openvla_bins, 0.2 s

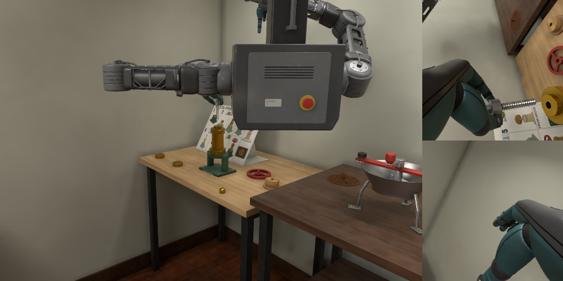R 229 -536 1558, 0 70 72, 20 -70 68, 96, tips 15 -12 123, 21 106 124, 4 106 125, -13 107 122. L 28 -176 1581, 36 49 79, -89 -6 45, 10, tips 15 -31 123, 15 -66 125, 7 -45 63, -10 -43 56. Base. Camera 564, 0 -97 -25

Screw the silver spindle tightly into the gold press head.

128 128 128 128 128 128 255 128 128 128 128 128 128 128 128 128 128 128 128 130 137 136 135 129 131 0 128 128 128 128 128 128 128 128 128 128 128 128 128 128 128
